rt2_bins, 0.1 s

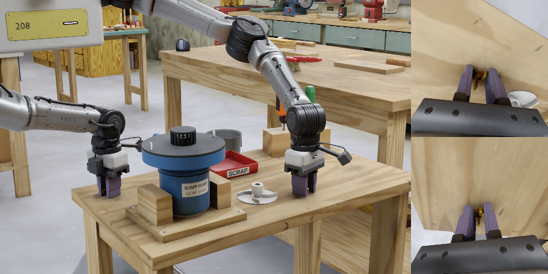R 313 47 14, 1 0 -100, 94 34 1, 17. L 569 447 14, 0 1 -100, 25 -97 0, 25. Base. Camera 1582 -454 526, -82 50 -27, 53 85 -2

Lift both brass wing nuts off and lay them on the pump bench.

0 128 128 128 128 128 128 141 128 128 128 128 128 128 141 128 128 128
